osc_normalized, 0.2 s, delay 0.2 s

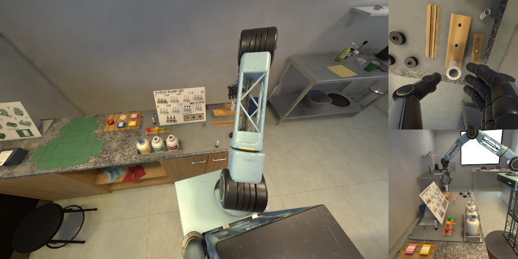R 740 -373 190, -1 0 -100, 100 -3 -1, 54, tips 0 -39 176, 30 37 178, 0 38 178, -30 37 178. Base. Camera 10 184 941, 56 -15 -81, -26 -97 0

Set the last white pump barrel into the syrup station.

[-0.001, -0.004, -0.049, -0.003, -0.011, 0.000, 0.29, 0.000, 0.000, 0.000, 0.000, 0.000, 0.000, 0.000, 0.000, 0.000, 0.000, 0.000, 0.000, 0.000, 0.000, 0.000]
